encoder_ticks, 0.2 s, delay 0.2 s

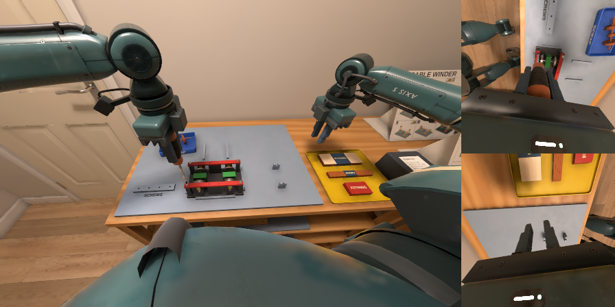R joints 76 82 -71 107 -90 96 -61, 391 -430 157, -1 0 -100, -100 8 1, 23. L joints 109 21 -95 104 108 -88 150, 392 25 227, 0 0 -100, 93 -37 0, 29. Torso joints 391. Base. Head -18 47. Camera 105 -25 498, 65 -21 -73, -31 -95 0
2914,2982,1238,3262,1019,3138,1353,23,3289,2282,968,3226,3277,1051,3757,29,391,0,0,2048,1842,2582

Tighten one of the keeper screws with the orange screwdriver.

2914,2981,1237,3260,1019,3138,1353,23,3283,2282,964,3228,3271,1056,3757,0,391,0,0,2048,1844,2582
